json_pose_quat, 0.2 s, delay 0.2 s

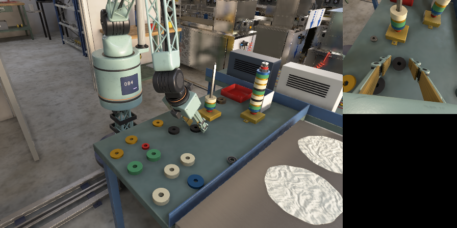R 695 -4 30, -7 57 -82, 99 12 0, 69. Camera 1252 -669 609, -63 58 -52, 67 74 2
{"arm": {"position": [0.695, -0.004, 0.030], "rotation": [0.225, -0.634, -0.712, -0.201], "gripper": 0.069}}

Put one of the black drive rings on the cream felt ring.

{"arm": {"rotation": [0.224, -0.634, -0.712, -0.200], "gripper": 0.043}}
